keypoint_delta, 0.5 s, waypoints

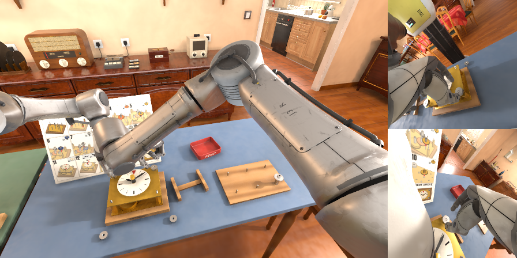R -151 509 472, 2 100 3, 61 -4 79, 21, tips 14 25 134, 16 77 136, 7 47 80, -11 43 71. L -289 510 434, 1 100 -3, -44 3 90, 20, tips 14 -25 134, 17 -76 135, 7 -47 80, -11 -43 71. Base. Camera 636, 0 61 79, 100 0 0

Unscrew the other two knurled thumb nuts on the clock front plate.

R500530503496499495502499503t500500500i500500500m500500500r500500500 L499528505498501504502501496t500500500i500500500m500500500r500500500 B500500500
